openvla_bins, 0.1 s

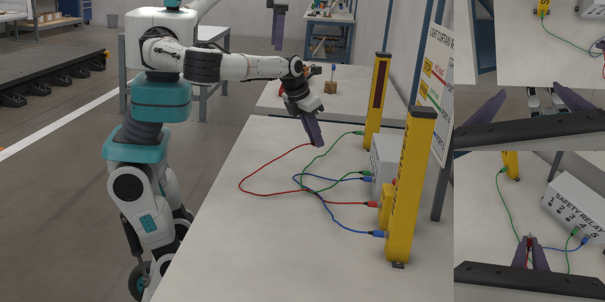R 266 -29 1504, 39 77 51, 46 32 -83, 14. L 174 -376 1786, -5 94 34, 0 34 -94, 128. Base. Camera 573, 5 -94 -34

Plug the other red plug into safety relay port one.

141 129 134 128 151 130 0 128 128 128 128 128 128 255 128 128 128
